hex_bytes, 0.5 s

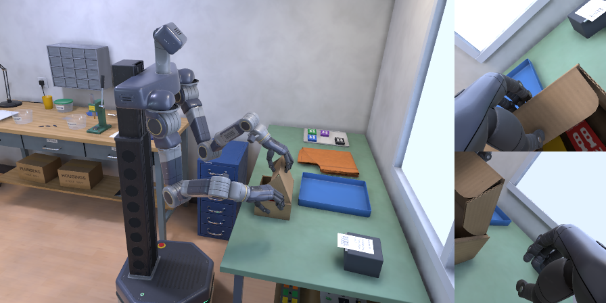R 188 690 1047, 51 85 13, 82 -53 22, 28, tips 15 26 124, 21 68 125, 4 69 125, -12 69 122, -28 71 110. L 239 644 1265, 15 99 -4, -95 16 27, 36, tips 15 -23 124, 21 -74 125, 4 -75 125, -12 -72 122, -28 -73 109. Base. Camera 816, 1 41 91, 100 -3 0

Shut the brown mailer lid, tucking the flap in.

540ABB9ED6A2614AE0BB080A80A8008007ED8008007F28008007F48008008008008079BB93AC7B7F7804CD28027FE80580280A80880080F7FC800803801801817800800800800
